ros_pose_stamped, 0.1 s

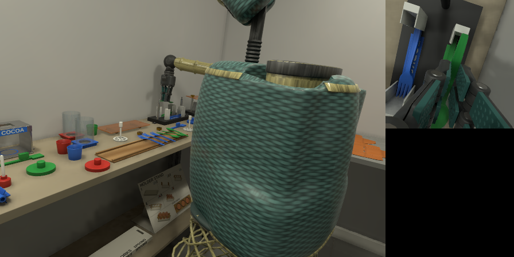R 887 -263 133, -3 9 -100, 95 30 0, 10. Base. Camera -469 664 404, 73 -63 -26, -63 -77 10
pose: {position: {x: 0.8866, y: -0.2630, z: 0.1333}, orientation: {x: -0.592, y: -0.805, z: -0.029, w: 0.041}}
gripper: {position: 0.0100}
base: {forward: 0.0000, left: 0.0000, turn_left: 0.000}

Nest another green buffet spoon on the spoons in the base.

pose: {position: {x: 0.8857, y: -0.2627, z: 0.1103}, orientation: {x: -0.592, y: -0.805, z: -0.028, w: 0.039}}
gripper: {position: 0.0070}
